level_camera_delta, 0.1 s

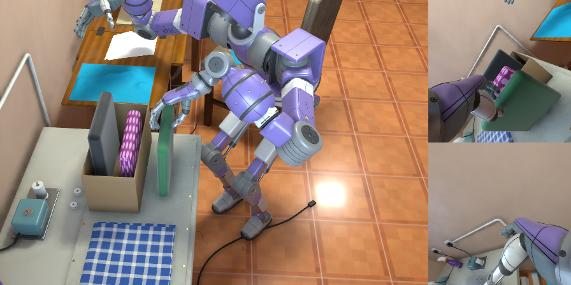R -343 833 1303, 1 35 -94, -97 24 8, 96, tips 15 -12 123, 21 106 124, 4 106 125, -13 107 122. L -76 923 964, -10 93 -36, 99 6 -10, 34, tips 18 -48 120, 21 -102 124, 4 -92 126, -13 -102 122. Camera 1140, 3 72 70, 100 -4 0

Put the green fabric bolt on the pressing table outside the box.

R500500500 L500504500500500500485t499495498m500507500r500500500
